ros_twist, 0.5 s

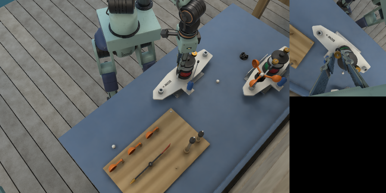R 326 167 178, 0 1 -100, -98 18 0, 23. Base. Camera 852 -168 1004, -45 15 -88, 31 95 0

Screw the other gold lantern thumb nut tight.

twist: {linear: {x: 0.000, y: 0.001, z: 0.000}, angular: {x: 0.01, y: -0.01, z: 2.02}}
gripper: {position: 0.033}
cmd_vel: {linear: {x: 0.000, y: 0.000}, angular: {z: 0.000}}
